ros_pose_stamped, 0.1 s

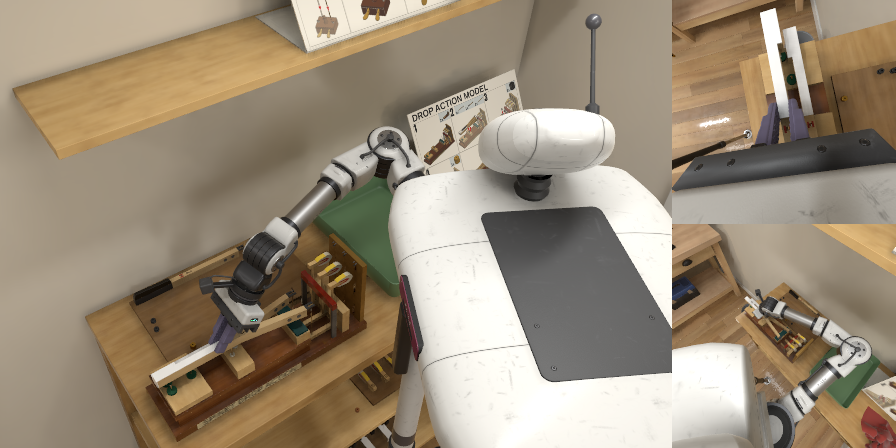R 254 528 1014, -28 48 -83, 86 51 0, 14. Base. Camera -562 379 2093, 73 -8 -68, -10 -100 1
pose: {position: {x: 0.2539, y: 0.5283, z: 1.0141}, orientation: {x: -0.473, y: -0.833, z: -0.143, w: 0.251}}
gripper: {position: 0.0144}
base: {forward: 0.0000, left: 0.0000, turn_left: 0.000}

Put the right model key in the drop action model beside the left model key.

pose: {position: {x: 0.2550, y: 0.5282, z: 1.0140}, orientation: {x: -0.473, y: -0.831, z: -0.142, w: 0.255}}
gripper: {position: 0.0000}
base: {forward: -0.0002, left: 0.0001, turn_left: 0.000}
